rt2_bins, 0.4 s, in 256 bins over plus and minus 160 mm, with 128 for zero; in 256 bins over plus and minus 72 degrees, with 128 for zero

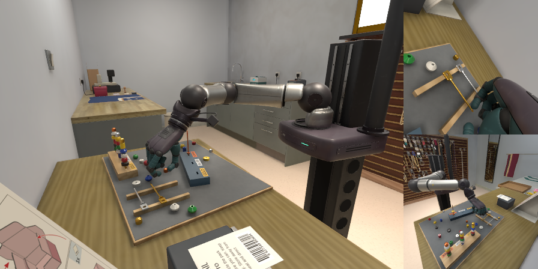R 656 111 49, 10 -9 -99, 84 54 4, 13, tips 17 27 106, 17 66 108, 6 43 74, -10 40 66, -21 39 60. Base. Camera 704 667 334, -27 -92 -30, -96 29 -2

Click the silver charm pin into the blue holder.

0 155 159 124 148 142 113 220 128 128 128 128 128 128 128 128 128 128 128 128 128 128 128 128 128 128
